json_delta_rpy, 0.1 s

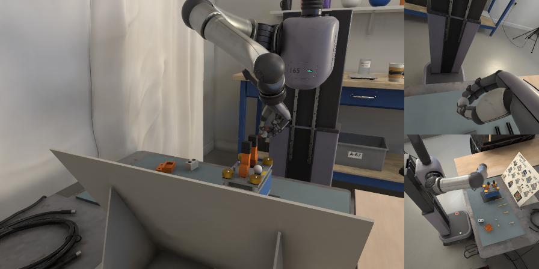R 335 -49 906, -5 -41 -91, -72 65 -26, 10, tips 13 26 104, 20 50 105, 6 49 106, -8 36 47. Base. Camera 1098 141 1146, -85 -43 -31, -45 89 0

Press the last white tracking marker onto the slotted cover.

{"arm": {"position": {"x": 19.6, "y": 4.5, "z": 13.3}, "rotation": {"roll": 0.1, "pitch": -0.2, "yaw": -2.6}, "grip": 0.00}}
